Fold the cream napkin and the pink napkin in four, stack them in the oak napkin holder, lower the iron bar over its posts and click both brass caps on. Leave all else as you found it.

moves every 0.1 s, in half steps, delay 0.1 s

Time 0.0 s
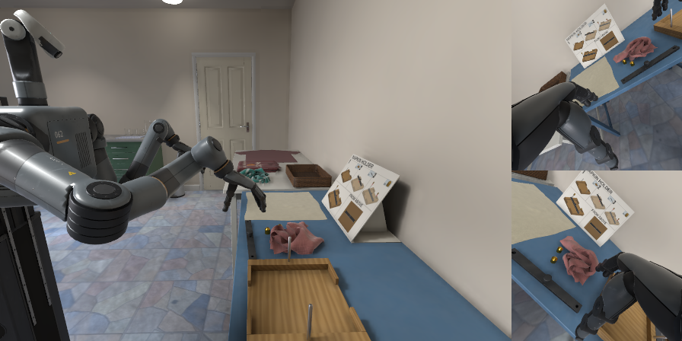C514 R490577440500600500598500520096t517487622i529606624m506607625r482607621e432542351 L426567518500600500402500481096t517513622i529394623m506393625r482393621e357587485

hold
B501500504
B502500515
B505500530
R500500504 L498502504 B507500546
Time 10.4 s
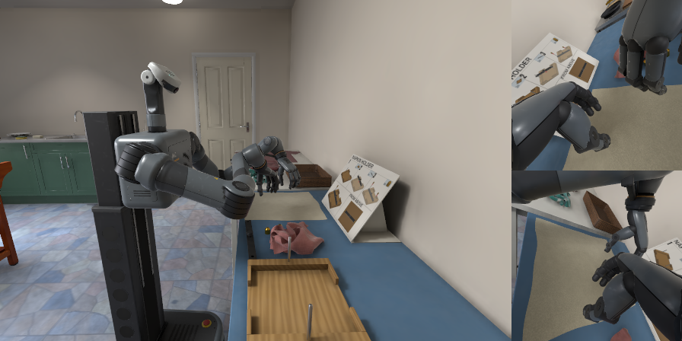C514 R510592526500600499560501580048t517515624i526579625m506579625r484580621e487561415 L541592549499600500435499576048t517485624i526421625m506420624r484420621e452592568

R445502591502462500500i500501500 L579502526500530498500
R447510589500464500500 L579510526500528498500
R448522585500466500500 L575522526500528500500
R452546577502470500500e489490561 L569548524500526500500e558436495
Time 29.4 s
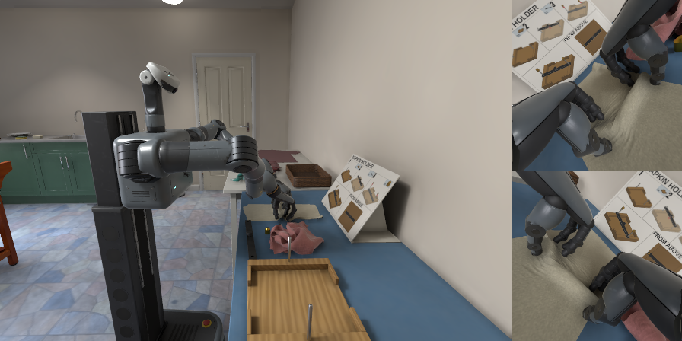C514 R533619513499600505595499532032t516512623i524555625m506566624r487552621e492530423 L533619543500600495405502532036t516493623i524444625m506436625r487451621e446527598

Ri500495500m500496501 Lm500505500
Ri500495499 Lm500505500
Rt501509500i500498499m500500501r500504500 Lt501485500i500505499m500501500r500495500
Rt502523498i499492497m500497499r500504500 Lt502472497i499512496m500504498
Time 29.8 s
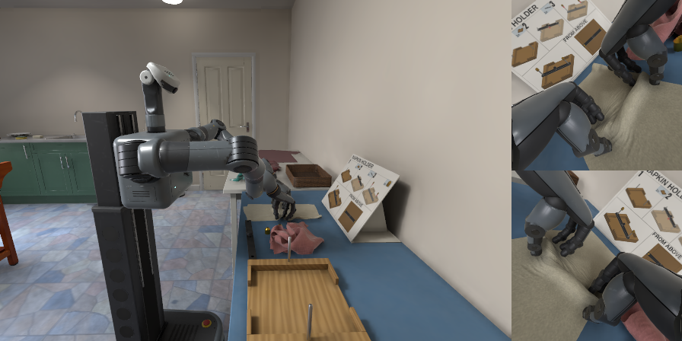C514 R533619513500600506595498532027t516512623i524549624m506563624r487548621e492530423 L533619543500600495405502532033t516493623i524445624m506441624r487453621e446527598

Rt503534493i499486494m500493497r500503500 Lt503460492i499518493m500507497r500497500
Rt503537489i499482491m500490496r500499500 Lt504462490i499517492m500509496r500501500
Rt503528490i499485492m500490497r500496500 Lt503474492i499514495m500509498r500504500
Lt503477492i499515494m500509498
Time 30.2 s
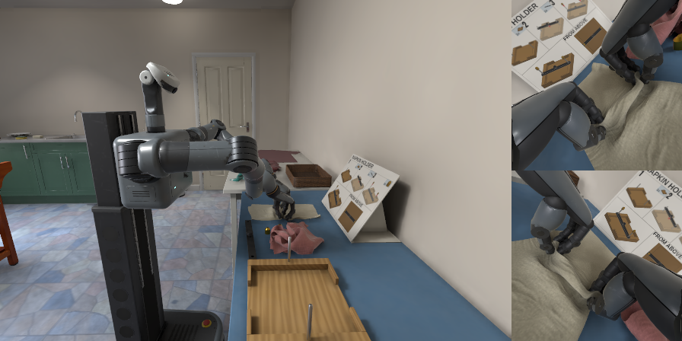C514 R533619514500600506595499532005t517530622i523545623m506558622r487551621e492530423 L533619543500600495405501532003t517470621i523454622m506446622r487449621e446527598

Rt503527490m500493498 Lt503476492i499516493m500508498
Rt503527490m500493498 Lt504473490m500510497
Rt503527490m500492498 Lt504472489m500511496
Rt503528489 Lt504471489
Rm500492497 Lm500510496
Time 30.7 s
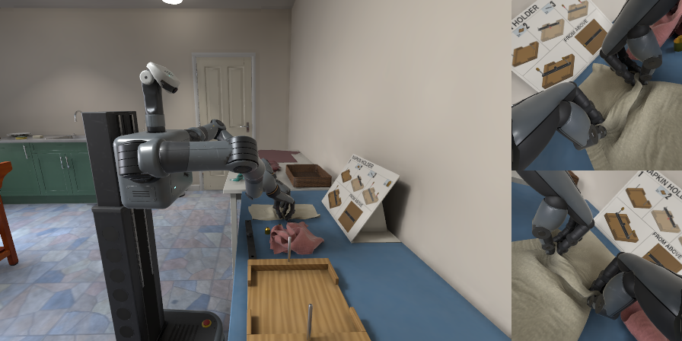C514 R533619514500600506595498532003t518531622i523547624m506555623r487547621e492531423 L533619543500600495405502532001t517470622i523457622m506449623r487452621e446527598

Rt503528489m500492497 Lm500510496
Lt504470489m500510496
hold
Lm500510496
hold
